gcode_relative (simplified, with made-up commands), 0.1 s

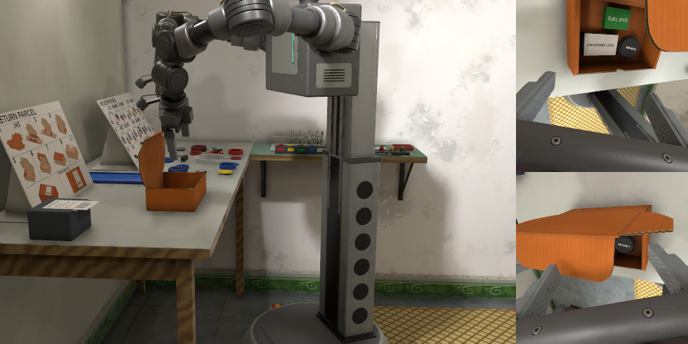R 517 -63 236, 11 41 -91, -26 -87 -42, 104. L 515 158 199, -18 -38 -91, -46 -78 42, 104. Base. Camera 816 1666 459, -32 -92 -22, -94 33 0

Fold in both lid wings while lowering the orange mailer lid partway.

T1 G91 G1 X6.3 Y-2.5 Z-7.7 A1.2 B-0.3 C2.1 S103.7
T2 G91 G1 X19.9 Y-13.1 Z9.2 A-0.2 B0.7 C-1.8 S104.3
